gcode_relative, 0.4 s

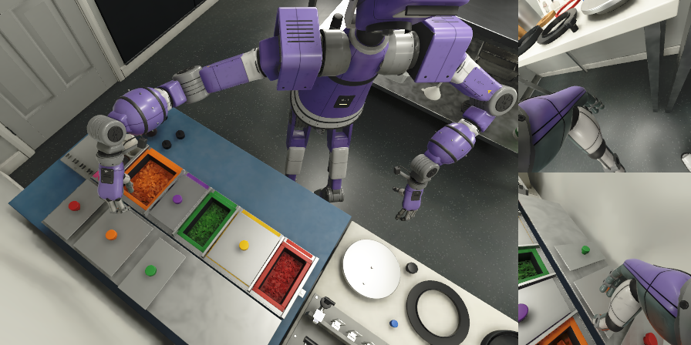R 329 -678 1045, 0 1 -100, 98 -18 0, 41, tips 15 19 124, 23 75 125, 6 75 125, -10 40 66. L 274 280 750, -25 0 -97, -97 1 25, 96, tips 15 12 123, 21 -106 124, 4 -106 125, -13 -107 122. Base. Camera 683 -339 1894, -45 5 -89, 6 100 3

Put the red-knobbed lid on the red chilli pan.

T1 G91 G1 X0.0 Y0.0 Z0.0 A0.0 B0.0 C0.0 S41.0
M100 (base) -50.0 -62.4 2.7
